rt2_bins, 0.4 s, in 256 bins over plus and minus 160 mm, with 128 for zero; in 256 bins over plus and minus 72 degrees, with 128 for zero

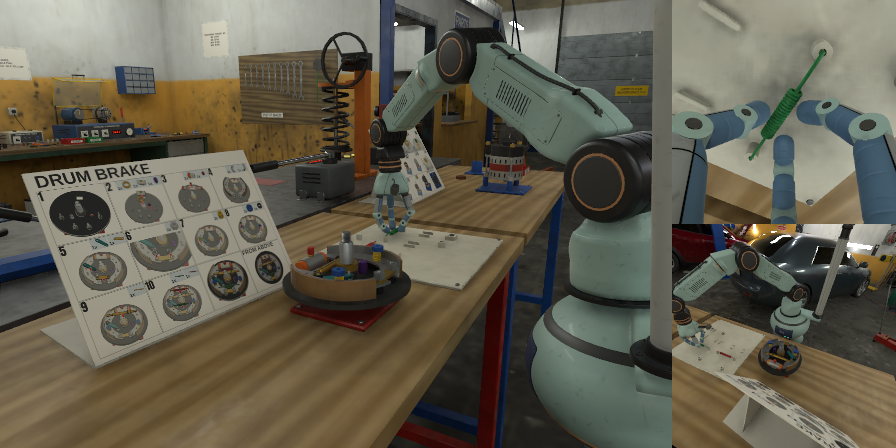R 488 -352 27, -8 0 -100, 100 0 -8, 25, tips 0 -21 146, 18 10 147, -18 10 146. Base. Camera -9 787 355, 49 -83 -25, -86 -51 -1

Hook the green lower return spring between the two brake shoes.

0 128 128 125 128 128 128 219 128 131 129 124 127 128 131 127 129 128 128 128
